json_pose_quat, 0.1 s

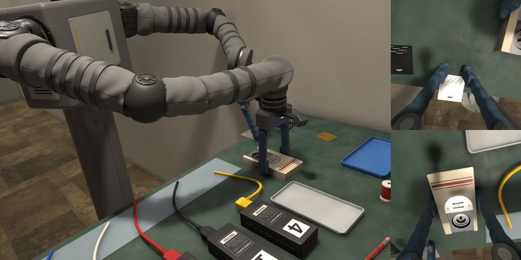R 597 17 20, -2 1 -100, -48 -88 0, 79. L 527 192 21, 26 -13 -96, -45 -89 0, 30. Camera 731 -763 495, -38 83 -41, 92 37 -13
{"right": {"position": [0.597, 0.017, 0.020], "rotation": [0.000, -0.969, 0.247, 0.009], "gripper": 0.079}, "left": {"position": [0.527, 0.192, 0.021], "rotation": [0.034, 0.962, -0.230, 0.145], "gripper": 0.030}}

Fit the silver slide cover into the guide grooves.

{"right": {"gripper": 0.060}, "left": {"position": [0.514, 0.199, 0.026], "rotation": [0.030, 0.965, -0.229, 0.125], "gripper": 0.050}}
